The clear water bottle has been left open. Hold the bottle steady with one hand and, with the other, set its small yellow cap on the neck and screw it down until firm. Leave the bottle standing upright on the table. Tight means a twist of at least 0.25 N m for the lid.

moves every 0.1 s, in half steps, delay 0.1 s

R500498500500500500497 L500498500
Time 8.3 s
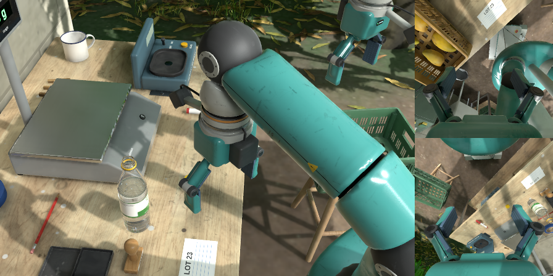C543 R571615420500600500422500437096e632595419 L511626358500600500578500563096e559598314

R490510503498506501500 L497504511503498505500
R472528507497518504493 L491514527506492512500
R455546514496528506500 L486524543510488520500
R443560520495536507494 L481532555515486524500
R437568521493540508500 L476538559515484526500
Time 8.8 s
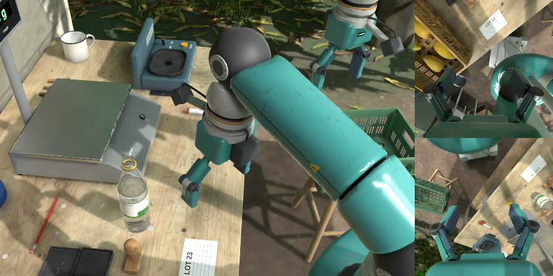C543 R564623422497600498413496450088e631595420 L508631365489599505573505568096e559599312

R434570520493542508496 L476540559516482528500
R434570520491542509500 L475542557517482529500
R434570520490542507496 L476544555515484530500
R435570522490542507500 L475546553515484529500
R434570520490542507496 L474548551516482528500
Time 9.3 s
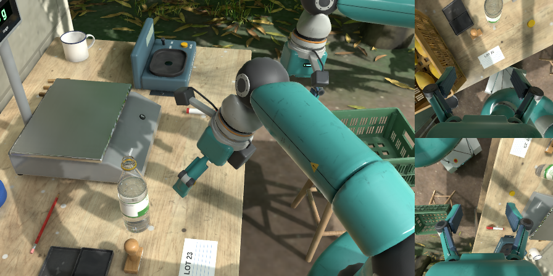C543 R546643428489599493401488489078e623598424 L501643381462591514559512580096e558600310

R434570520489542505500 L474550549517482529500
R434572520488542506497 L474550545517484529500
R434572520488542506500 L474552542517484529500
R436570519487542505496 L476556541515484529500
R436570519487540505500 L475556540515484529500
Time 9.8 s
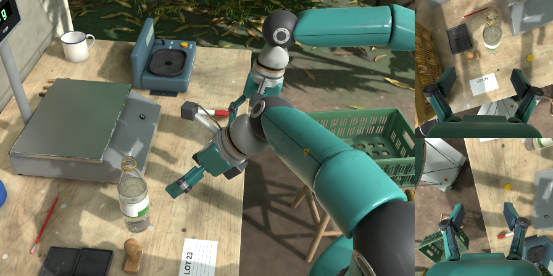C543 R528664434481597488406485530070e611605429 L494658394436575518541513590096e554599315

R436572519487540505496 L473558536515482529500
R438574518485540505500 L473560532516482528500
R438572518484540504496 L474560529517484529500
R439572518484540504500 L475560526515484529500
R441570517484538504496 L474558524514484527500
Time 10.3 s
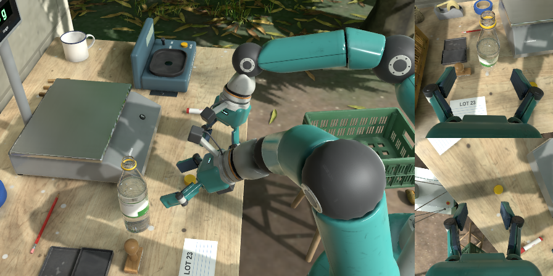C543 R510685439472595483425490565061e597617434 L487675403416552515523509597096e544597337

R446564514486534503500 L479552520515486524500
R454554512487530502497 L482544514514488522500
R467542506489524501500 L487532509511490517500
R476530506492516502500 L490524507506492512500
R486518503495510503500 L495514503504494507500
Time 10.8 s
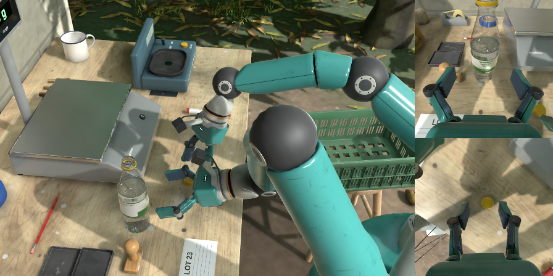C543 R498701442466592480446499584054e586631438 L481688408406533510511501599096e532606364

R496506500498504501500
hold
hold
hold
R500496500
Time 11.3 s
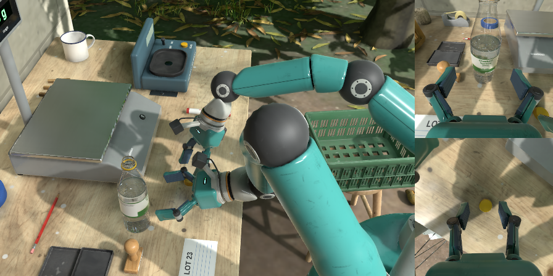C543 R497702443465591479449500586054e585633438 L481689408405531508509500600096e530608368

hold
L502496499
L502496499
L502496499
hold
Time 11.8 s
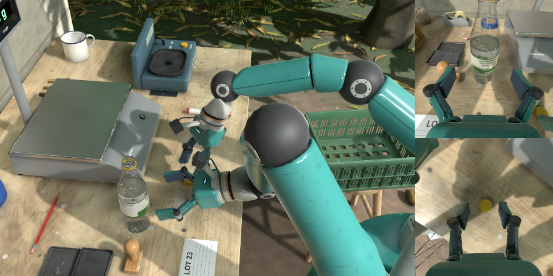C543 R496702443465591479449500586054e585633438 L481689408405531508509500600096e530608368

hold
R498516501 L474502502
R496532500 L446506505
R497536499 L434506507
R501528497500500500494 L437502505500502500484
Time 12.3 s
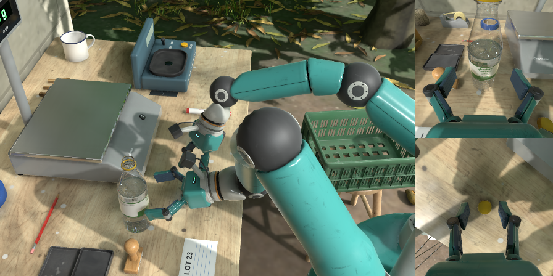C543 R496707443465591479448500586054e584635439 L473690409405531508509500600096e527610367

R504516498 L453498504
R502508499500500500464 L467496501500500500460
R500502500 L480496501500500500460
R499498503 L492496502501500502463
hold
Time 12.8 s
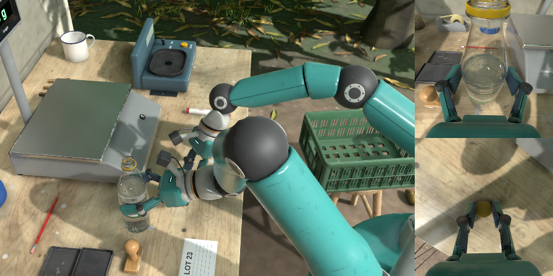C543 R496711443465591479448500586031e583637439 L463690410405531509509500600071e523612365

L501498497500500500500
hold
hold
hold
hold
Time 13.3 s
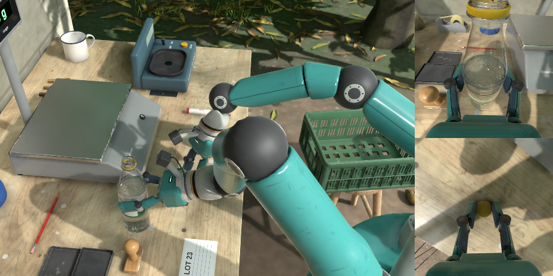C543 R496711443465591479448500586031e583637439 L463690410405530509509500600061e522612366

R501496497
R501494497
hold
hold
R500498500
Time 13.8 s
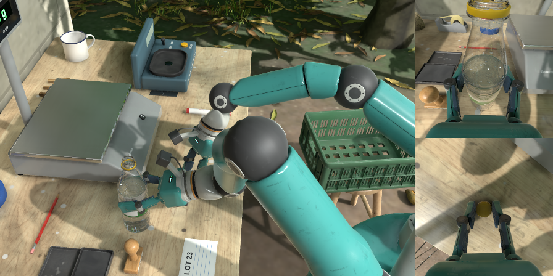C543 R496711443465591479448500586031e583637439 L463690410405530509509500600061e522612366

R502494499
R508476498
R514452497
R524432499
R534420501 L502496499
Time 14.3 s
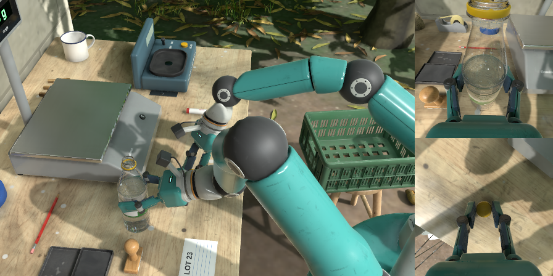C543 R498704443465591479449500586031e585633439 L463690410405530509509500600061e522612365

R539414502 L512486505500504500500
R543414505 L523476515500508500500
R548416507 L545472531500516500500
R549418509 L563478544500522500500
R550420510 L573484550501524502500
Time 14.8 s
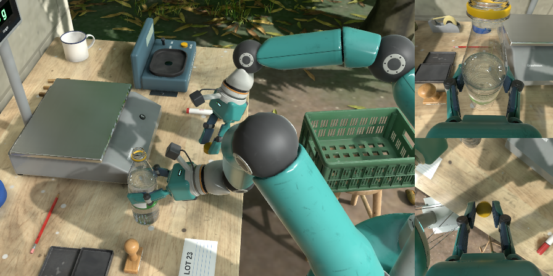C543 R509681445465591479449500586031e597619438 L470687415407531517518500598061e526610365

R550422510 L575488554501526502500
R554424513 L575492554500528500500
R556424514 L576494553500526500500
R556426517 L576494553500526500500
R555428519 L576494553500528500500
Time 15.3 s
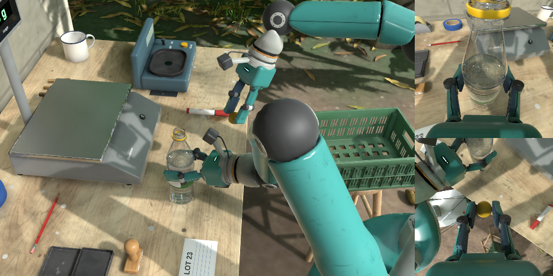C543 R524660448465591479449500586031e611609438 L491686430413531539541500591061e533606369

R553432520 L576496553500528500500
R548442520 L576496553501526502500
R529466512 L576494553502526499500
R509488504 L574494552502526499500
L567496547500526500500
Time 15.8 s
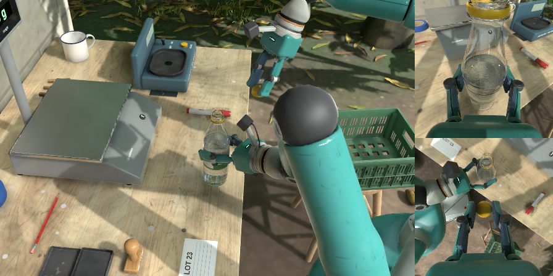C543 R535647453465591479448500586031e621604438 L512685445426531560563500578061e541605375

R500498500 L562496542500522500500
R504500512 L554496535500518500500
R505504522 L544496529500516500500
R496510518 L531496522500512500500
R488516508 L523496515500508500500
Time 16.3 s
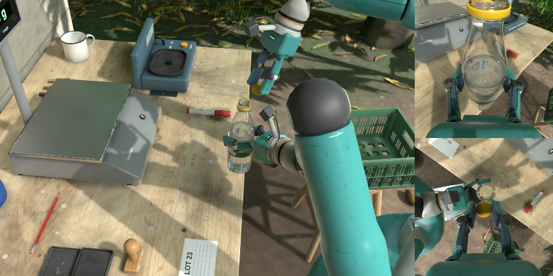C543 R535648457465591479448500586031e621605439 L527685456438531572576500565061e546605380

R492510502 L514496506500506500500
hold
hold
hold
R489498492
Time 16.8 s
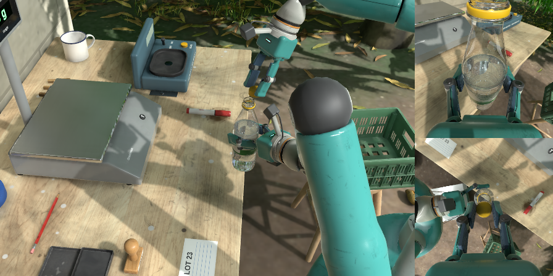C543 R534650457465591479448500586031e619606440 L529686457441531574578500562061e547605381

R479498486
R482502487
R492506493
R500504496 L502494499
hold
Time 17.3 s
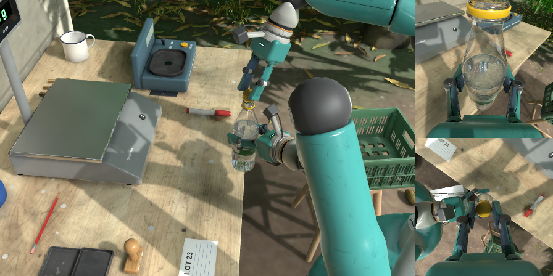C543 R530651455466592479448500586031e616607440 L529686457441531574578500562061e547605381

hold
hold
R501504502
R501508502
R502510499
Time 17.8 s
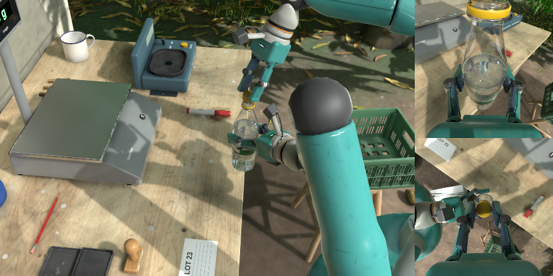C543 R530652455465591479448500586031e616607440 L529685457441531574578500562061e547605380

R501510497
hold
R502500499
hold
hold
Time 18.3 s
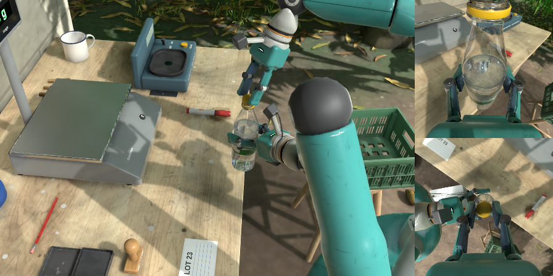C543 R530655455465591479448500586031e617607440 L529685457441531574578500562061e547605380

R502494499500500500515
R502492499
hold
R501494497504498498500
R501498497512490489500
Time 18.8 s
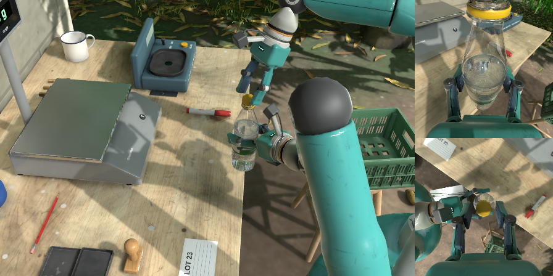C543 R530654455466592479448500586046e617607440 L529685457441531574578500563061e547605380

R501502497522482477500
R499504498525478469500
R501502497525476469500
R502502499521478471500
R504500498519474475500
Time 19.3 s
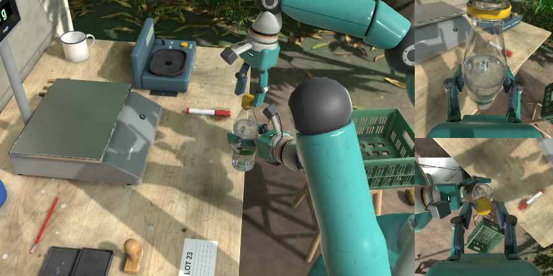C543 R530655455490599494433498574046e604613436 L529686457441531574578500563061e547605380

R501500497512448485500
R501498497504418495500
R502498499500404500500
R503496501500400500500
R502496499500400500500
